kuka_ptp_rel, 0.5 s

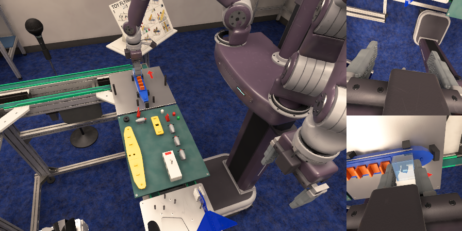R joints 28 46 22 89 0 24 -27, 427 -379 1008, -1 1 -100, -1 -100 -1, 35. L joints 48 0 15 122 0 43 -48, 252 398 1235, 0 0 -100, 0 -100 0, 94. Torso joints 906. Base. Camera 563 522 1685, -23 -62 -75, -95 32 3

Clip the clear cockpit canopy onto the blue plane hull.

R: PTP_REL {A1 -0.05, A2 0.58, A3 0.23, A4 -0.31, A5 -0.48, A6 -0.64, A7 0.48}
R: GRIP(29.9)
